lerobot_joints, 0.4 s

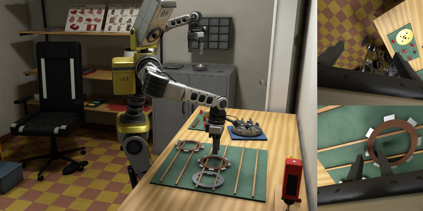R joints 49 97 -69 118 -95 70 -133, 299 -435 52, 0 1 -100, -43 -90 -1, 32. L joints 149 61 -124 100 -61 105 -125, 378 331 351, 0 0 -100, 35 -94 0, 110. Torso joints 468. Base. Camera -76 -1640 640, 11 95 -30, 99 -12 -1
{"right_j1.pos": 48.5, "right_j2.pos": 97.5, "right_j3.pos": -68.7, "right_j4.pos": 117.6, "right_j5.pos": -94.6, "right_j6.pos": 69.6, "right_j7.pos": -132.7, "right_grip.pos": 29, "left_j1.pos": 149.1, "left_j2.pos": 60.5, "left_j3.pos": -123.7, "left_j4.pos": 99.6, "left_j5.pos": -60.7, "left_j6.pos": 105.3, "left_j7.pos": -124.8, "left_grip.pos": 100, "t1.pos": 468.5, "forward.pos": 0.0, "left.pos": 0.0, "turn_left.pos": 0.0}

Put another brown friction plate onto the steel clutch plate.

{"right_j1.pos": 46.9, "right_j2.pos": 95.4, "right_j3.pos": -70.0, "right_j4.pos": 116.4, "right_j5.pos": -96.9, "right_j6.pos": 67.9, "right_j7.pos": -131.5, "right_grip.pos": 29, "left_j1.pos": 149.1, "left_j2.pos": 60.6, "left_j3.pos": -123.7, "left_j4.pos": 99.6, "left_j5.pos": -60.7, "left_j6.pos": 105.3, "left_j7.pos": -124.8, "left_grip.pos": 100, "t1.pos": 468.5, "forward.pos": 0.0, "left.pos": 0.0, "turn_left.pos": 0.0}
